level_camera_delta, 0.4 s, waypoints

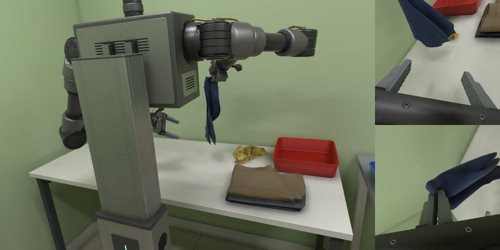R 116 179 1320, -25 53 81, 15 85 -51, 4. L -90 413 1260, 81 51 28, -4 53 -85, 90. Base. Camera 636, -2 30 95, 100 8 0

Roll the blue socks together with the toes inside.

R488500507500503500498 L502508496530509515500 B500500500
